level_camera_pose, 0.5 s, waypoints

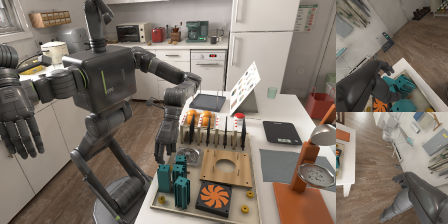R -358 293 436, 0 100 0, 57 0 -82, 96, tips 15 -12 123, 21 106 124, 4 106 125, -13 107 122, -28 104 102. L -42 517 620, 0 100 0, 35 0 94, 57, tips 15 -11 125, 24 -83 126, 6 -83 125, -10 -41 66, -22 -39 60. Base. Camera 1452, -3 47 88, 100 6 0
R411573359500600500557500418096t500500500i500500500m500500500r500500500l500500500 L489629405500600500535500594057t500500500i500500500m500500500r500500500l500500500 B500500500

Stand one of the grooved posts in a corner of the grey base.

R411573359500600500558500419096 L488636405500600500535500593058i500499500r500501500l501500500
